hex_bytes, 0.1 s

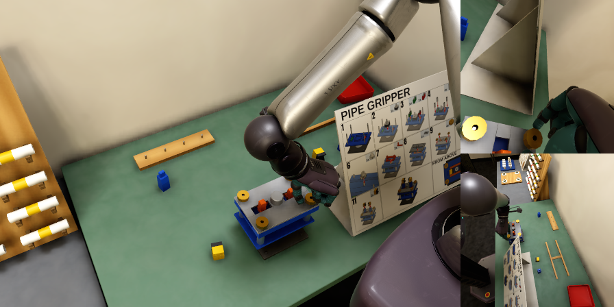R 170 679 506, 0 100 0, 99 0 15, 17, tips 16 24 124, 15 69 125, 7 43 70, -10 40 62, -22 40 55. Camera 807, 0 73 68, 100 0 0

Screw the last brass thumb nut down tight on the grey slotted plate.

800800800813802569D318008008008008008008007F27FA800800800801802813
